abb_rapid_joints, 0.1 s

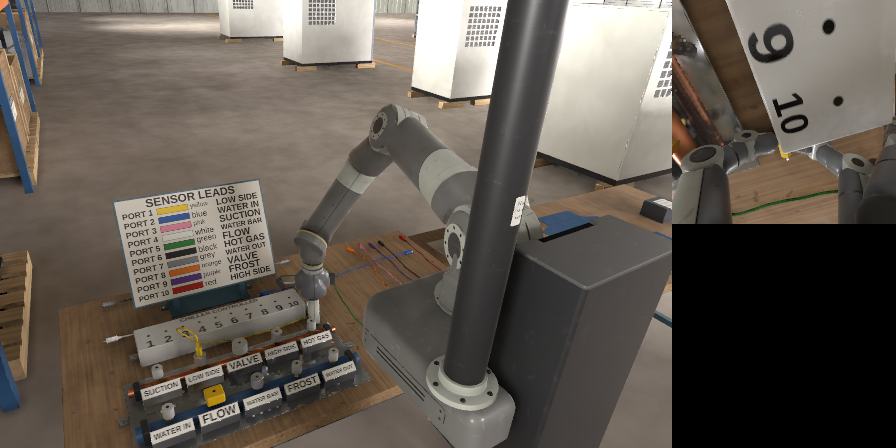R joints 17 76 23 85 -64 32 54, 646 -7 4, 6 -3 -100, 92 -38 7, 10, tips 0 -19 157, 30 124 157, 0 14 160, -30 123 159. Torso joints 983. Base. Camera -363 541 898, 76 -47 -45, -51 -86 3
MoveAbsJ [16.8,75.7,22.6,84.8,-63.8,32.1,53.8], vmax, fine, tool0;
g_MoveTo 9.6;
Set_thumb [0.0,-19.0,157.3];
Set_index [30.3,124.2,157.1];
Set_middle [0.0,13.9,159.7];
Set_ring [-30.3,122.8,158.7];
Set_torso [983.0];
Set_base [0.0,0.0,0.0];

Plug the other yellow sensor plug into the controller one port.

MoveAbsJ [16.7,75.8,22.4,84.7,-63.9,31.9,54.1], vmax, fine, tool0;
g_MoveTo 0.0;
Set_thumb [0.0,-5.5,149.2];
Set_index [30.3,116.4,163.3];
Set_middle [0.0,-9.4,144.6];
Set_ring [-30.3,115.3,164.8];
